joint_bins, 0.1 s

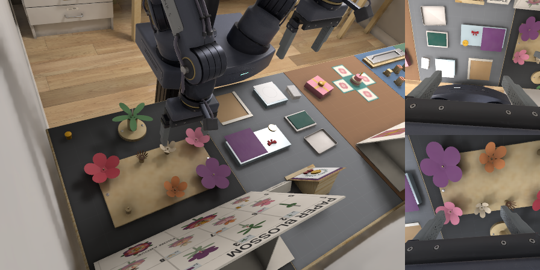R joints 15 18 6 113 -29 50 13, 398 -299 118, 0 0 -100, -5 -100 0, 101. L joints -44 24 -2 88 -14 82 46, 377 -5 308, 0 0 -100, 0 -100 0, 110. Torso joints 502. Base. Camera 753 -570 677, -47 43 -77, 47 86 20

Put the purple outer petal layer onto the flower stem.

121 141 128 117 127 130 137 233 128 128 128 128 128 128 128 255 128 128 128 128
